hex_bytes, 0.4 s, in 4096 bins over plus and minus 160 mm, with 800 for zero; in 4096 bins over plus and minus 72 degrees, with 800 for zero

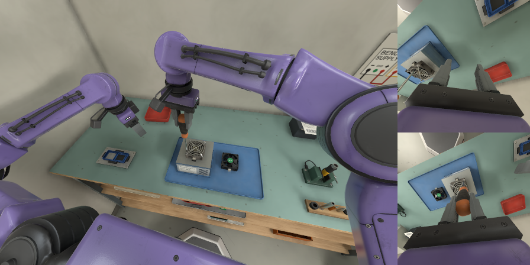R -51 340 328, 0 100 -1, -94 0 35, 29. L -246 435 390, 16 98 13, -63 0 77, 56. Base. Head 16 50. Camera 647, 0 77 64, 100 0 0

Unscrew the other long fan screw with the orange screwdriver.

80B80380F7F7802972CD7800800800800800800667800800800800800
